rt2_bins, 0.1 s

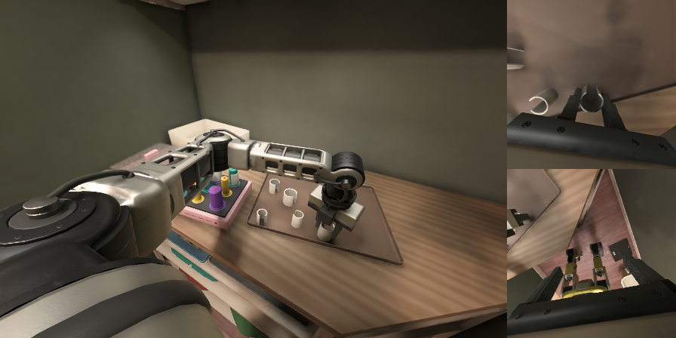R 317 -126 270, 0 0 -100, 0 -100 0, 110. L 459 123 38, 14 0 -99, -4 -100 0, 36. Base. Head 44 34. Camera 104 62 435, 60 58 -56, 70 -72 0

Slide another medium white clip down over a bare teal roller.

0 128 128 128 128 128 128 0 128 128 137 128 128 128 179 128 128 128 128 128
